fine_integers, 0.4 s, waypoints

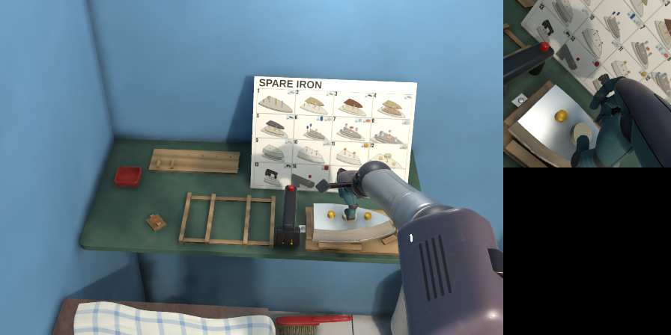R 432 -229 940, 3 -2 -100, 83 -56 3, 25, tips 16 19 106, 16 75 107, 6 44 74, -10 40 66, -21 39 59. Base. Camera -202 623 2014, 56 -48 -67, -66 -75 0
43227,-22874,94014,27448,14618,182,2542,1598,1881,10632,1643,7492,10732,621,4354,7433,-977,4022,6619,-2118,3926,5950,0,0,0

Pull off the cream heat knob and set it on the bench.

42007,-24060,93454,28531,12022,222,2590,1599,1847,10633,1638,7521,10737,622,4359,7459,-981,4028,6670,-2144,3933,5953,4,1,0
